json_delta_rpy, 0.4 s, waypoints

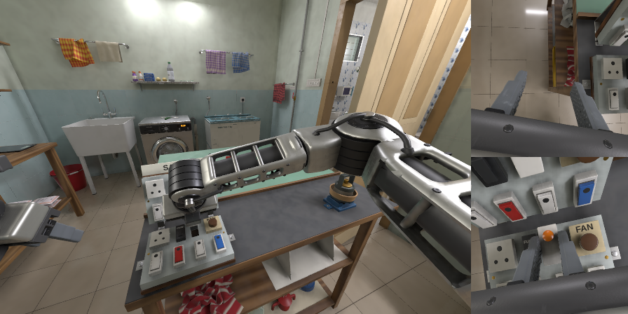R 485 40 91, 54 9 -84, 16 -99 0, 24. L 404 282 151, 53 -3 -85, -5 -100 0, 59. Base. Camera 131 -17 408, 91 -17 -39, -18 -98 0

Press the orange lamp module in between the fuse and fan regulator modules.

{"right": {"position": {"x": -0.5, "y": -0.5, "z": -7.2}, "rotation": {"roll": -0.3, "pitch": 0.1, "yaw": -0.1}, "grip": 0.12}, "left": {"position": {"x": -0.2, "y": -0.1, "z": -0.3}}, "base": {"forward": -0.2, "left": 0.1, "turn_left": 0.0}}
